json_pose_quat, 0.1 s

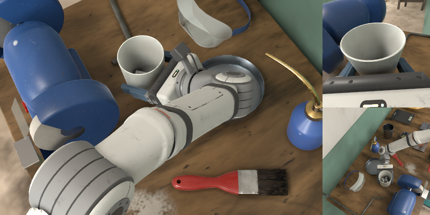R 581 429 92, -46 80 -38, 87 49 0, 83. Camera 447 -74 915, 14 44 -89, 88 -47 -9
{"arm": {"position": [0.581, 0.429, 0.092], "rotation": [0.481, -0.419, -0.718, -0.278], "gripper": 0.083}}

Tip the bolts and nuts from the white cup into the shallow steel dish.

{"arm": {"position": [0.585, 0.424, 0.094], "rotation": [0.484, -0.448, -0.703, -0.266], "gripper": 0.073}}
